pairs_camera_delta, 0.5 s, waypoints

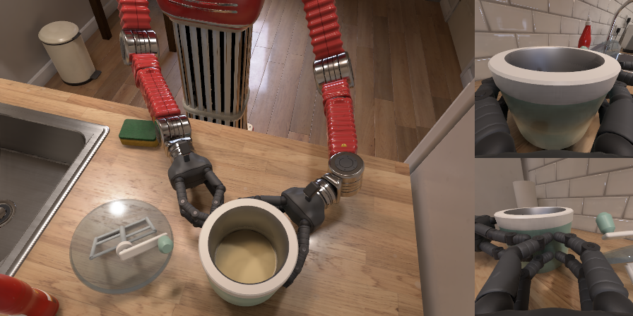R -55 117 597, 40 76 -50, -91 31 -26, 0, tips 18 -8 145, 18 7 147, -18 8 147, -18 -8 147. L 38 161 572, -79 54 -29, -61 -65 45, 126, tips 18 83 141, 18 -83 141, -18 -80 143, -18 81 142. Camera 632, 3 -59 -81

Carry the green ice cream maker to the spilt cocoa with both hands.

R: position x=+6 y=+2 z=-7 thumb thumb_x=+0 thumb_y=+29 thumb_z=-20 index index_x=+0 index_y=-43 index_z=-36 middle middle_x=+0 middle_y=-43 middle_z=-34 ring ring_x=+0 ring_y=+43 ring_z=-34 | L: position x=-1 y=-3 z=-6 rotation rx=-0.3 ry=-0.5 rz=+0.3 thumb thumb_x=+0 thumb_y=-40 thumb_z=+10 index index_x=+0 index_y=+59 index_z=+9 middle middle_x=+0 middle_y=+57 middle_z=+7 ring ring_x=+0 ring_y=-59 ring_z=+7
